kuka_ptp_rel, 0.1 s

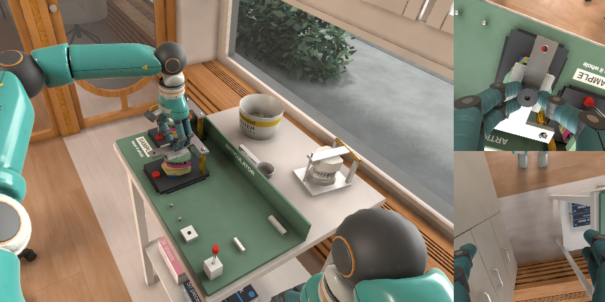R joints 123 51 -72 100 112 -97 -12, 436 -55 1081, 0 0 -100, 0 100 0, 126, tips 0 -75 146, 12 74 147, -12 74 147. L joints 65 105 -45 91 -75 89 123, 427 530 988, 0 0 -100, -42 91 0, 17, tips 0 17 145, 12 -17 146, -12 -17 146. Torso joints 438. Camera 238 -143 1553, 35 68 -65, 91 -40 7

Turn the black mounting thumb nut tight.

L: PTP_REL {A1 0.20, A2 -0.03, A3 -0.24, A4 0.03, A5 0.07, A6 -0.06, A7 -12.25}
L: GRIP(1.6)
